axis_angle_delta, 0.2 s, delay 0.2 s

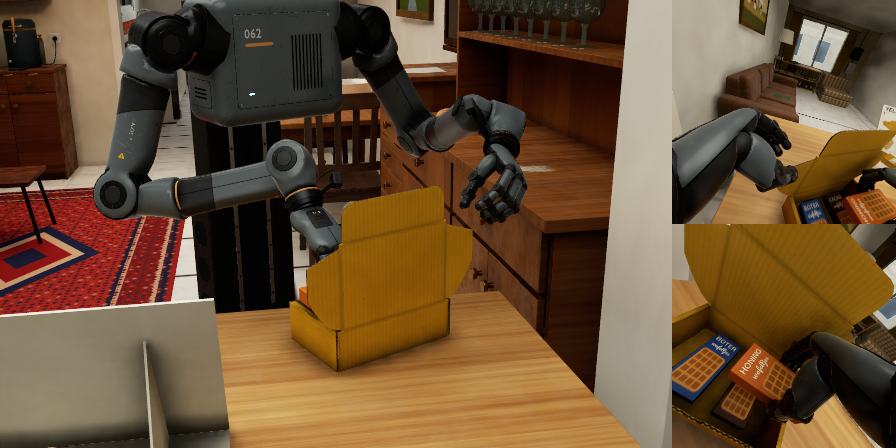R 439 -100 113, 0 0 -100, 100 -4 0, 53, tips 16 11 124, 27 80 125, 6 81 124, -16 80 121. L 513 145 231, 0 -79 -62, -100 2 -2, 25, tips 17 -26 124, 25 -68 124, 6 -68 125, -15 -68 121. Base. Camera 1414 -721 589, -80 52 -30, 55 84 -3

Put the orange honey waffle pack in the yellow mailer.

right position: 0.6 6.2 -0.4; rotation: 0.00 0.01 1.00 1.0; gripper: 3.8; thumb: 0.1 1.6 -0.2; index: -0.1 -0.9 -0.1; middle: 0.0 -0.5 -0.1; ring: 0.0 -0.3 0.0
left position: 0.0 0.0 0.0; gripper: 2.5; thumb: 0.0 0.0 0.0; index: 0.0 -0.1 0.1; ring: -0.1 -0.1 0.0
base: 0.0 0.0 0.0
